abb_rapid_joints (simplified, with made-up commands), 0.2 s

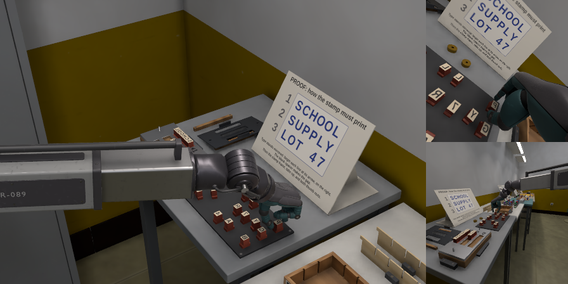R joints 14 83 156 18 -50 -30, 769 -125 35, 0 0 -100, 99 14 0, 9, tips 15 28 122, 15 68 123, 6 36 86, -8 31 78, -18 32 70. Torso joints 693. Base. Camera 237 -1026 963, 32 76 -56, 91 -41 -4
MoveAbsJ [14.4,83.0,155.6,17.7,-49.6,-29.8], v10, fine, tool0;
g_MoveTo 9.3;
Set_thumb [15.2,27.5,122.4];
Set_index [15.2,67.9,122.9];
Set_middle [6.3,35.9,86.3];
Set_ring [-8.5,31.3,78.2];
Set_little [-18.2,32.3,70.3];
Set_torso [692.7];
Set_base [0.0,0.0,0.0];

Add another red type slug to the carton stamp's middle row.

MoveAbsJ [14.3,82.7,155.6,17.8,-49.2,-29.9], v30, fine, tool0;
Set_thumb [15.1,27.7,122.5];
Set_index [15.2,67.7,123.1];
Set_middle [6.2,35.7,85.6];
Set_ring [-8.7,31.8,77.4];
Set_little [-17.4,32.6,70.3];
